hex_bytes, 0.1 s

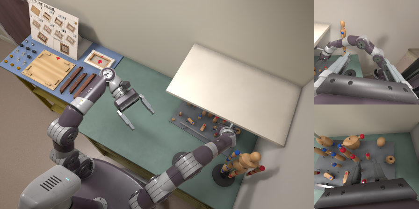R 385 1171 448, 22 75 62, 95 0 -33, 34. L -56 826 340, 64 26 -73, -75 -1 -66, 94. Base. Camera 1284, 0 90 44, 100 0 0

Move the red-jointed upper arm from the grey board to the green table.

808800806800800800A2F800800800800800800000800800800
